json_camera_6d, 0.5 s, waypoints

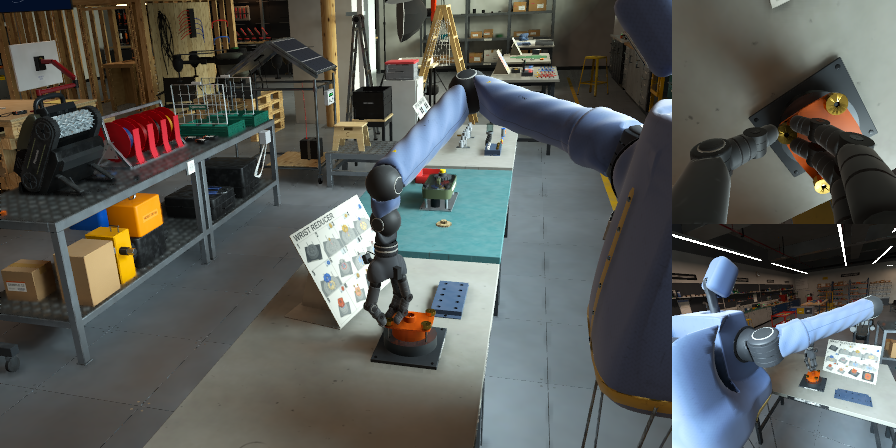R 134 240 1601, 5 94 33, 81 -23 54, 14, tips 0 -18 176, 15 17 177, -15 19 178. Base. Camera 871, -5 -94 -33
{"arm": {"position": [0.134, 0.240, 1.601], "rotation": [-0.585, -0.242, 0.774, 0.809, -0.231, 0.540], "gripper": 0.014, "thumb": [0.000, -0.018, 0.176], "index": [0.015, 0.017, 0.177], "middle": [-0.015, 0.019, 0.178]}, "base": [0.000, 0.000, 0.000]}

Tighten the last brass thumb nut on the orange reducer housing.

{"arm": {"position": [0.133, 0.239, 1.603], "rotation": [0.271, -0.337, 0.902, 0.961, 0.049, -0.271], "gripper": 0.000, "thumb": [0.000, -0.011, 0.173], "index": [0.015, 0.011, 0.175], "middle": [-0.015, 0.011, 0.176]}, "base": [0.000, 0.000, 0.000]}
